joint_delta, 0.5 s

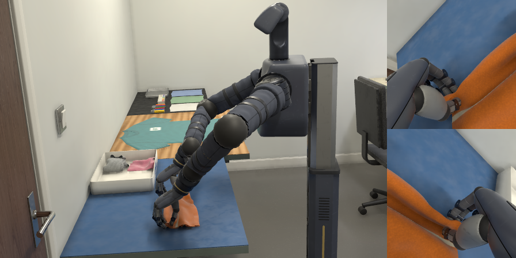R joints 64 3 -101 87 27 -70 83, 479 121 15, -1 0 -100, 96 29 -1, 4, tips 16 37 124, 20 55 125, 4 57 125, -12 52 122, -27 54 110. L joints 77 73 -123 119 14 -46 93, 431 331 15, -1 0 -100, -100 -8 1, 9, tips 16 -37 123, 21 -60 126, 4 -62 126, -12 -55 121, -28 -58 109. Torso joints 736. Base. Camera 41 1770 748, 18 -95 -26, -98 -18 -6

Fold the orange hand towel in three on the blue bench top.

R498500498497500502500496t501516495i500491497m500494498r500498499l500498500 L499499499498500502500491t501486495i499510496m500507498r500501500l501501500 B500500500
